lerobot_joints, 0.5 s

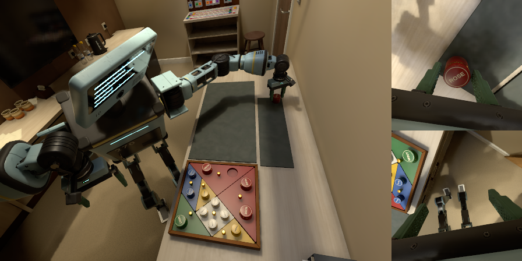R joints 155 35 -89 109 122 -99 77, 413 -128 274, 0 0 -100, 0 -100 0, 110. L joints 119 108 -91 63 93 -87 -61, 203 816 41, 0 0 -100, -28 -96 0, 55. Torso joints 329. Base. Camera 829 62 767, -67 23 -70, 48 86 -17
{"right_j1.pos": 154.7, "right_j2.pos": 34.6, "right_j3.pos": -88.9, "right_j4.pos": 109.2, "right_j5.pos": 121.9, "right_j6.pos": -99.1, "right_j7.pos": 77.5, "right_grip.pos": 100, "left_j1.pos": 119.3, "left_j2.pos": 107.7, "left_j3.pos": -91.0, "left_j4.pos": 63.2, "left_j5.pos": 92.5, "left_j6.pos": -86.7, "left_j7.pos": -60.8, "left_grip.pos": 50, "t1.pos": 328.9, "forward.pos": 0.0, "left.pos": 0.0, "turn_left.pos": 0.0}

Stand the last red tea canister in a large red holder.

{"right_j1.pos": 154.7, "right_j2.pos": 34.7, "right_j3.pos": -88.9, "right_j4.pos": 109.2, "right_j5.pos": 121.9, "right_j6.pos": -99.1, "right_j7.pos": 77.5, "right_grip.pos": 100, "left_j1.pos": 118.7, "left_j2.pos": 107.8, "left_j3.pos": -88.4, "left_j4.pos": 63.4, "left_j5.pos": 91.7, "left_j6.pos": -88.7, "left_j7.pos": -60.6, "left_grip.pos": 31, "t1.pos": 328.9, "forward.pos": 0.0, "left.pos": 0.1, "turn_left.pos": 0.0}
